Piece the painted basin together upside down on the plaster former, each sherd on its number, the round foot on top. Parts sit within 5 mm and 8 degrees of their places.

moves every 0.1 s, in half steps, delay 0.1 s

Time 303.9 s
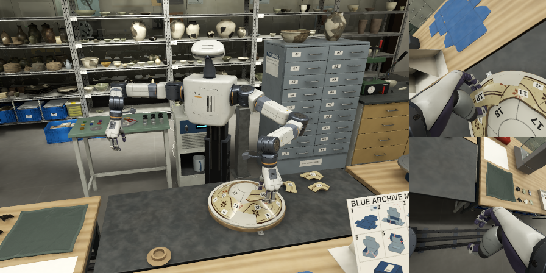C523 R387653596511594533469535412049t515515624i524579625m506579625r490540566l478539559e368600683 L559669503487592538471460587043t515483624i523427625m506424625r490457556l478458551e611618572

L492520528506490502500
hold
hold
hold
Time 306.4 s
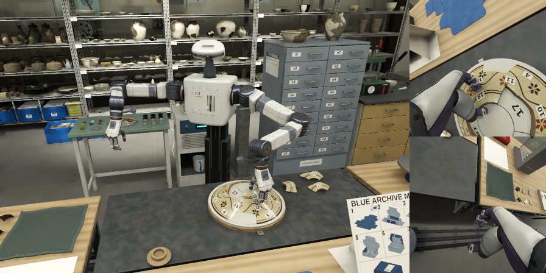C523 R387652597511594533469535411049t515515624i524579625m506579625r490540566l478539559e368600683 L554679515481590540463456582049t515487624i524423625m506422625r490457556l478458551e614620575

L502498498
L502494496m500499500
L502490492i500498500r500502504l501502502
L504484490m500501500l500501502
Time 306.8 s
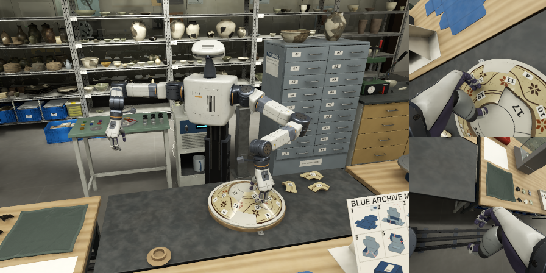C523 R387652597511594533469535412049t515515624i524579625m506579625r490540566l478539559e368600683 L554678514481590540463456582050t515486624i524423625m506419625r490457556l478458551e614620575

L516470486498506500500i500498500r500502507l500501504
L530460486498514500500r500500504l500501503
L552470504494540500500r500500504l501502504
L568490530490568500500l501502503
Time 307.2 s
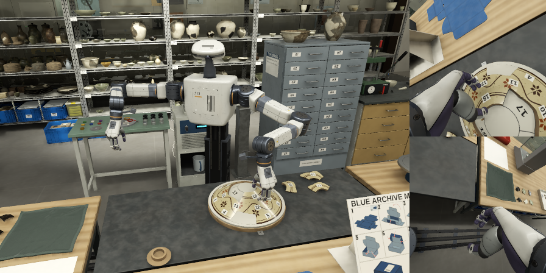C523 R387653597511594533469535412049t515515624i524579625m506579625r490540566l478539559e368600683 L557673512482590540467456584050t515486624i524421625m506420625r490459562l478460555e615618575

L578504546488590502500r500500502l500501504
L576508552488596504500l500500502
L568512550488590506500r500501501
L560514544490578506500l500500501
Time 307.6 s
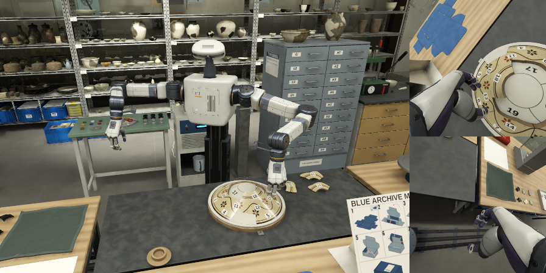C523 R387652597511594533469535411049t515515624i524579625m506579625r490540566l478539559e368600683 L573673519503593537518463591050t515486624i524421625m506420625r490459565l478461559e628612588

L552516536492560506500r500501501
L544516530496542504500
L524510518498520502500
hold
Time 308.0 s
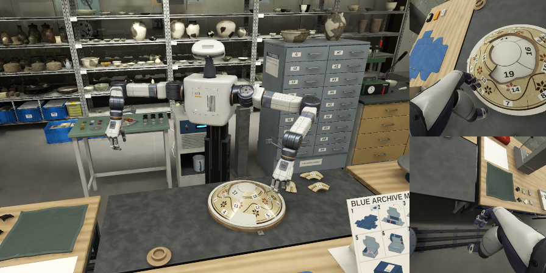C523 R387652597511594533469535411049t515515624i524579625m506579625r490540566l478539559e368600683 L584676527514595527557470576050t515486624i524421625m506420625r490460566l478461560e635606599

L500500498500502500500
L500500498
hold
hold
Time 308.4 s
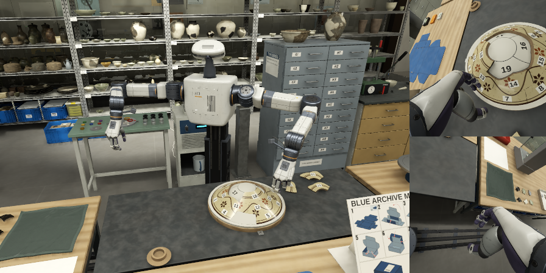C523 R387653597511594533469535412049t515515624i524579625m506579625r490540566l478539559e368600683 L585676527515595527560470574050t515486624i524421625m506420625r490460566l478461560e635606600

B500500503
B500501514
B499502528
B499502543
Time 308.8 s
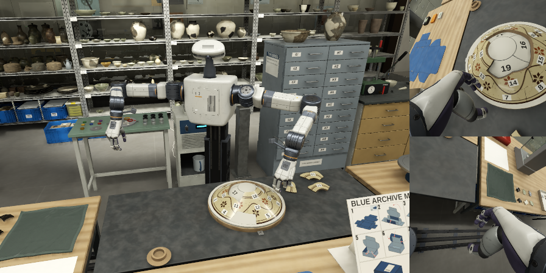C523 R388653595511594533470535411049t515515624i524579625m506579625r490540566l478539559e368600681 L587676528515595527559470575050t515486624i524421625m506420625r490460566l478461560e637606601

B499503556
B498503565
B498504572
B499504575
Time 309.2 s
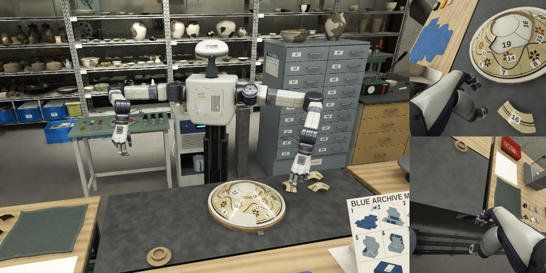C523 R403653577506594534484535408049t515515624i524579625m506579625r490540566l478539559e370600660 L610676542511595529547470583050t515486624i524421625m506420625r490460566l478461560e647606621

B499504575
B499504572
B499504565
B499502555
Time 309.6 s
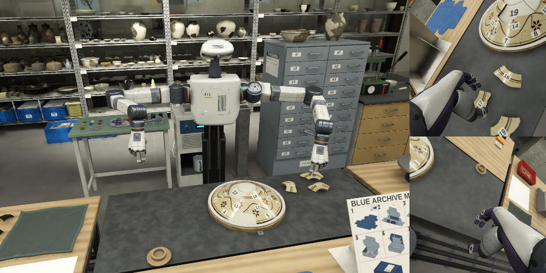C523 R428652556498594535504535406049t515515624i524579625m506579625r490540566l478539559e378600629 L638676566504595530528470591050t515486624i524421625m506420625r490460566l478461560e657606652

B500500542
B501500529
B500500513
hold
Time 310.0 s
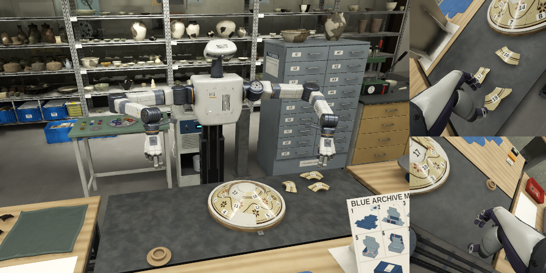C523 R445652545493594534517535408049t515515624i524579625m506579625r490540566l478539559e386600611 L651676583500595530515470594050t515486624i524421625m506420625r490460566l478461560e659606671

hold
hold
hold
hold
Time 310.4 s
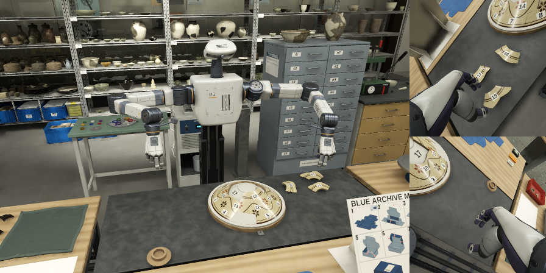C523 R445652545493594534517534408049t515515624i524579625m506579625r490540566l478539559e386600611 L652676584500595531515470594050t515486624i524421625m506420625r490460566l478461560e659606671

L496520500500498500500t500503500i500497500m500497500
L492542500500494500500
L488560502502490500500m500498500
L488564502502488498500i500499500
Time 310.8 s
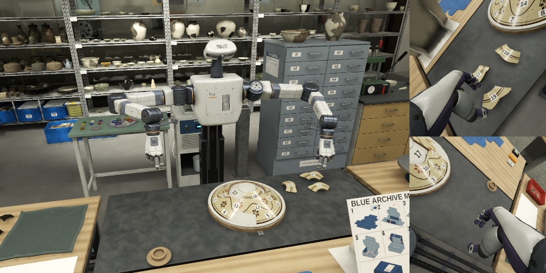C523 R445652545493594534517535408049t515515624i524579625m506579625r490540566l478539559e386600611 L651680584499595531513470594054t515488624i524419625m506418625r490460566l478461560e659607671

L490564504502488498500
L494558508500490498500
L496548512
L498538512500498500500
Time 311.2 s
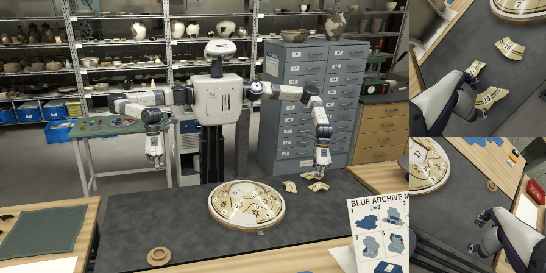C523 R445653545493594534517535408049t515515624i524579625m506579625r490540566l478539559e386600611 L649693585498595532505468595056t515489624i524418625m506418625r490460566l478461560e659610669

L498530510
L500522506
L500512504
hold
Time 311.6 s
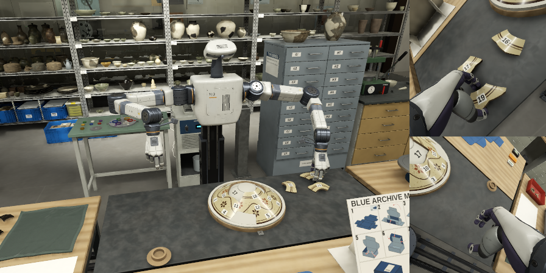C523 R445652545493594534517535408049t515515624i524579625m506579625r490540566l478539559e386600611 L648699587497595532504468595056t515489624i524418625m506418625r490460566l478461560e659612669

hold
hold
Lt500495500i500505500m500505500
hold
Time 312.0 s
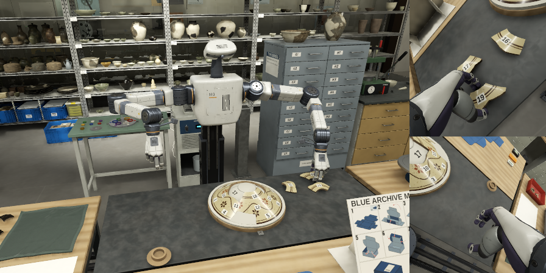C523 R445652545493594534517535408049t515515624i524579625m506579625r490540566l478539559e386600611 L648699587497595531504469595055t515489624i524418625m506418625r490460566l478461560e659611669

Lt500495500i500505500m500505500
Lt500496500i500505500m500505500
Lt500501500i500505500m500500501
Li500501500m500499500
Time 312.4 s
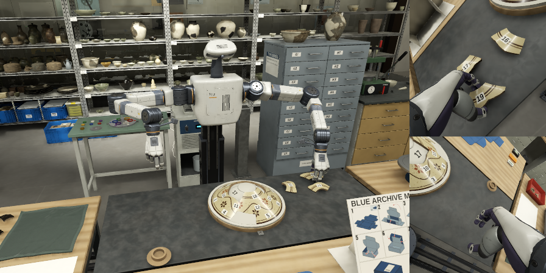C523 R445652545493594534517535408049t515515624i524579625m506579625r490540566l478539559e386600611 L648700587497595532504468595046t515485625i524425625m506424625r490460566l478461560e658612669

Lt500495500m500502500l501500499
Lt501489499i500502500m500504499r500500498l501499498
Lt501486498i500504499m500506498r500500497l501500497
Lt501488498i499505499l501500497
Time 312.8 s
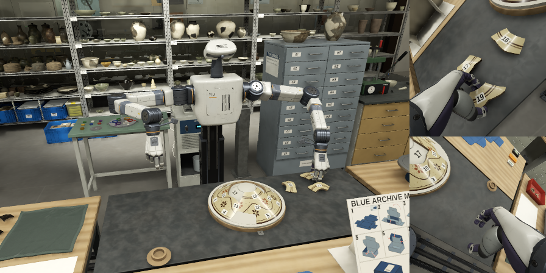C523 R445652545493594534517535408049t515515624i524579625m506579625r490540566l478539559e386600611 L648700587497595532504468595044t515484625i524425625m506424626r490460565l479461558e658612669

L500486500t500488498i499507499m500508498r500500497
L498460500r500500497l500500497
L482436490496504500500
L454428476492510502500i500506499r500500497l500500498
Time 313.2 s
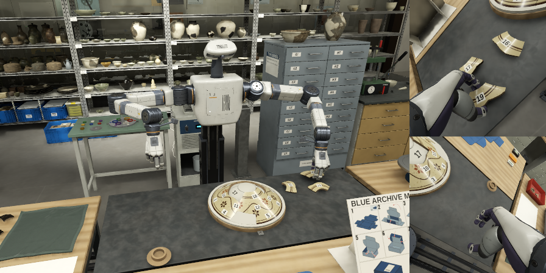C523 R445652545493594534517535408049t515515624i524579625m506579625r490540566l478539559e386600611 L648695587497595532504469595043t515483624i523426625m507424625r491460561l479461555e659610670

L424432460484520502500l500499498
L398444446476530504500r499499497
L384456439472538506500
L382464437468542510500t501487498l500499499
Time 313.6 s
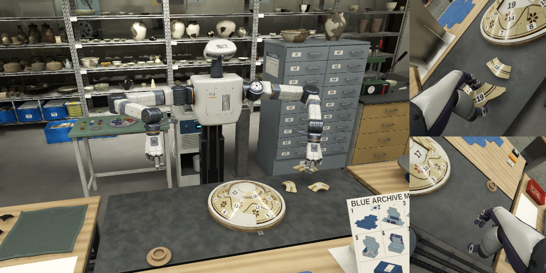C523 R445652545493594534517535408049t515515624i524579625m506579625r490540566l478539559e386600611 L632682578500598519521481596043t515484624i524426625m507425625r490460558l479460553e659609669

L380468437466544512500
L380472439464546516500r500499499l500499499e494530454
L382474439466548520500
L384476437468546522500
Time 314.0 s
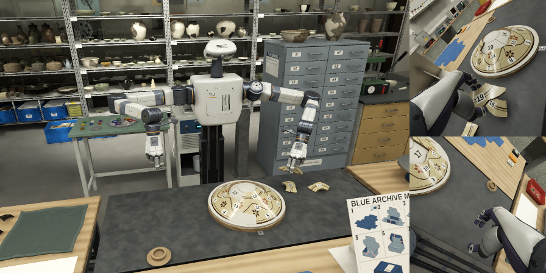C523 R445652545493594534517535408049t515515624i524579625m506579625r490540566l478539559e386600611 L607676564493600496551507586043t515484624i524426625m507425625r490459557l478459552e658616660

L384478435472544524500m499507499r500498499l500499499
L386478435474540524500
L390482436478536522500
L404486444484528516500
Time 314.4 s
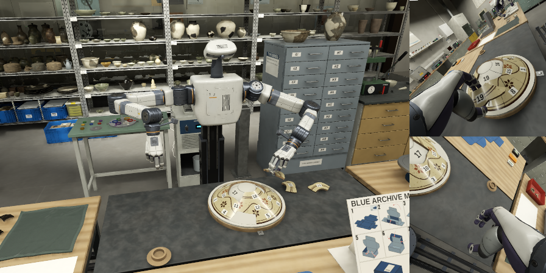C523 R445652545493594534517535408049t515515624i524579625m506579625r490540566l478539559e386600611 L582671550473595482571532563043t515484624i524426625m506425626r490457556l478458551e653626646

L424498456490520512500
L444508468494512508500e468528454
L464516482496506504500e480516472
hold
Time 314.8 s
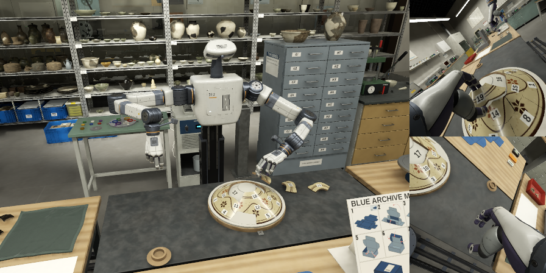C523 R445653545493594534517535408049t515515624i524579625m506579625r490540566l478539559e386600611 L567671542464591481576541551043t515484624i524426625m506425626r490457556l478458551e644636633

hold
hold
L500500500
L498502498
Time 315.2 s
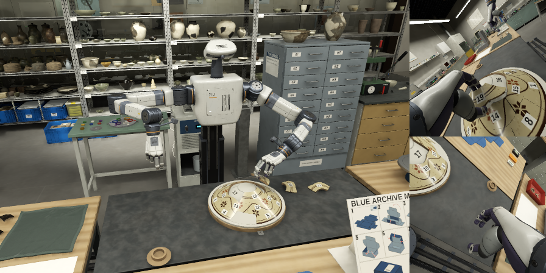C523 R445652545493594534517535408049t515515624i524579625m506579625r490540566l478539559e386601611 L566672541463591480576541551043t515484624i524426625m506425626r490457556l478458551e643637632

L492512496502498502500
L486522494
L484526492502498500500
L484524492
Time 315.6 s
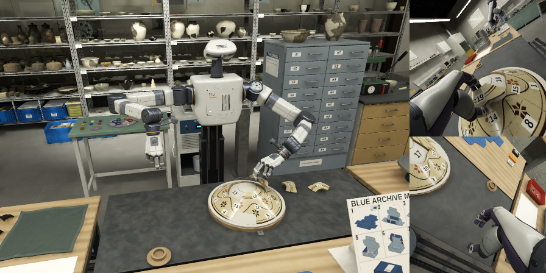C523 R445652545493594534517535408049t515515624i524579625m506579625r490540566l478539559e386601611 L564675540463591481575542552043t515484624i524426625m506425626r490457556l478458551e642638631

L488522494500498500500
L490516494500500500500
L498510492500506500500
L502504492500512500500
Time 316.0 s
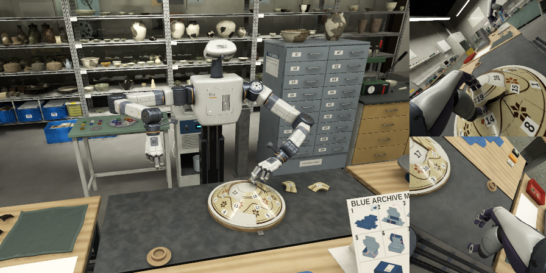C523 R445652545493594534517535408049t515515624i524579625m506579625r490540566l478539559e386601611 L561679539463591481575541552043t515484624i524426625m506425626r490457556l478458551e640640629

L502500496
L500498500500502500500
hold
hold
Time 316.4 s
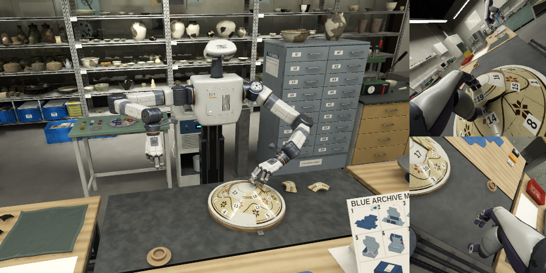C523 R445653545493594534517535408049t515515624i524579625m506579625r490540566l478539559e386601611 L562679538462591483577541549043t515484624i524426625m506425626r490457556l478458551e638641627

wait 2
Lt501494499i500503499m500503499
L500500500t501500500i500501500m500501500
Lt500502500i500498500m500498500
Lt500503500i500496500m500496500
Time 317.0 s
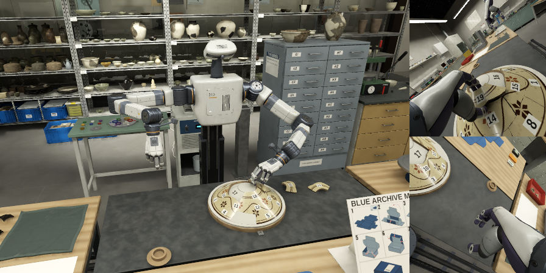C523 R445652545493594534517535408049t515515624i524579625m506579625r490540566l478539559e386601611 L562679538462591483577541549045t515485624i524426625m506424626r490457556l478458551e638641628

hold
Lt499500500i500497500m500497500r500501502l500501501
L500498500t500499500m500499500r500502504l500501503
L502496502r500501503l501503504
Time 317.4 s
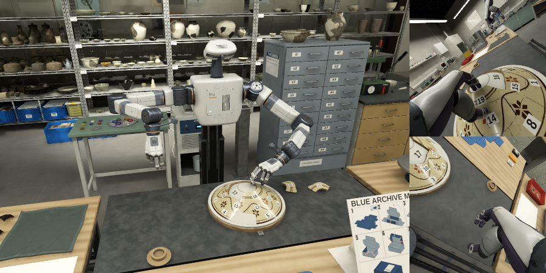C523 R445652545493594534517535408049t515515624i524579625m506579625r490540566l478539559e386601611 L562679538462591483577541549051t515487624i524422625m506420626r490457556l478458551e638641628

L504492504i500499500r500501506l501502505
L508488504l500501502
L514480508r500500504l500500502
L524468512r500500502l501500502
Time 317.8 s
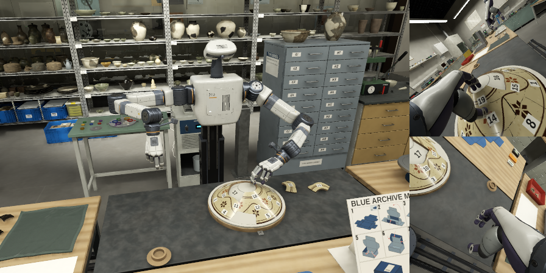C523 R445652545493594534517535408049t515515624i524579625m506579625r490540566l478539559e386601611 L563678539462591483577541549051t515486624i524421625m506420626r490459563l478461556e639641628

L544466522502506496500r500500502l501500502
L568478534506516488500l500500502
L590496542510526478500l500500502e528460518
L604506548512536470500
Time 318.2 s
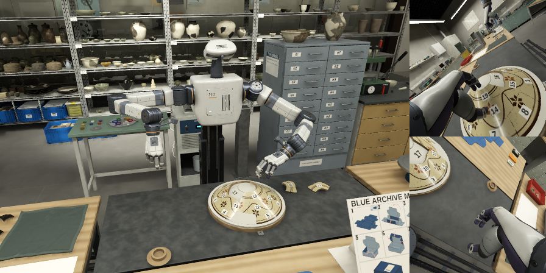C523 R445652545493594534517535408049t515515624i524579625m506579625r490540566l478539559e386601611 L571672543465593486581538546051t515486624i524421625m506420626r490459565l479461558e644636632

L610514552512542466500
L608520552510544464500
L602524550506540464500
L588524544504534470500
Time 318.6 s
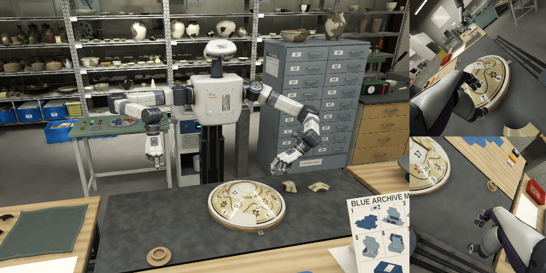C523 R445652545493594534517535408049t515515624i524579625m506579625r490540566l478539559e386601611 L594675554485599499596515524051t515486624i524421625m506420626r490459566l479461559e648629634

L568526534502524480500
L544528522502514488500e506490508
L524526512502506492500
L510514504
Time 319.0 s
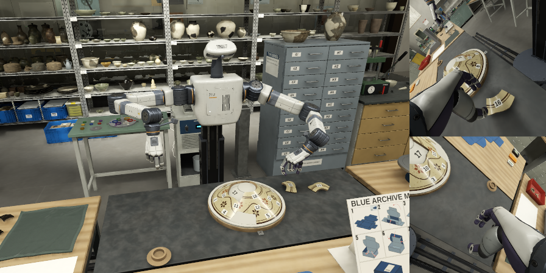C523 R445652545493594534517535408049t515515624i524579625m506579625r490540566l478539559e386600611 L609680561500600502600500506051t515486624i524421625m506420626r490459566l479461559e650626637

hold
hold
hold
L498520506t500503500i500497500m500497499
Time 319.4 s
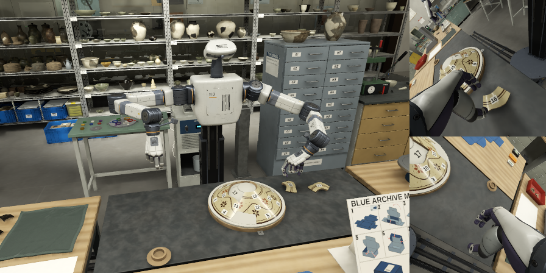C523 R445652545493594534517535408049t515515624i524579625m506579625r490540566l478539559e386600611 L610682562502600502600498505051t515486624i524421625m506420626r490459566l479461559e650626637

L498542514
L498560516500502500500m500498500
L500560512
L498556506
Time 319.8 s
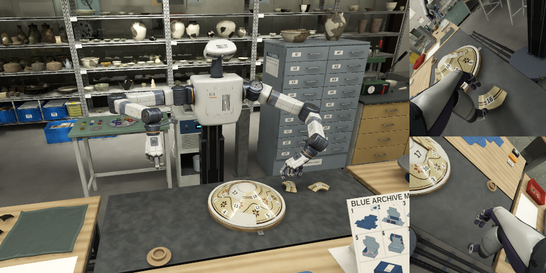C523 R445652545493594534517535408049t515515624i524579625m506579625r490540566l478539559e386600611 L610689564502600502600498505056t515489624i524418625m506417625r490459566l479461559e650628638

L500548504
L500536502
L500524502
L500510500
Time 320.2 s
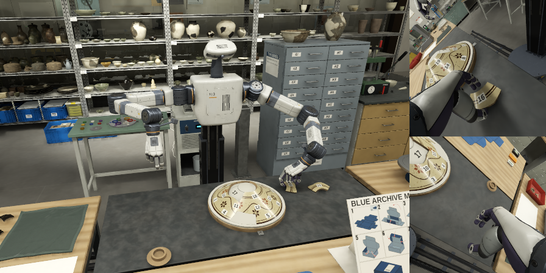C523 R445652545493594534517535408049t515515624i524579625m506579625r490540566l478539559e386600611 L610699565502600502600498504056t515489624i524418625m506417625r490459566l479461559e648632638

hold
hold
L500500500t500494500i500505500m500505500
hold
Li500505500m500505500
